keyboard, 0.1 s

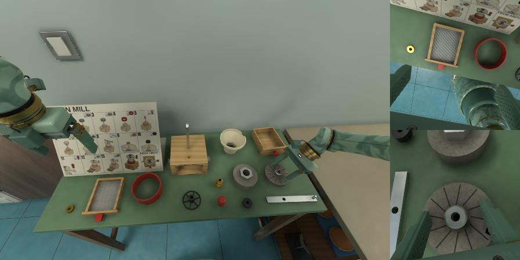R 348 596 319, -57 81 -16, -25 1 97, 64. L -316 319 233, -1 100 9, 100 0 8, 110. Base. Camera 1435, 0 73 68, 100 0 0

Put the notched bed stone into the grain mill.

R> f1 x40
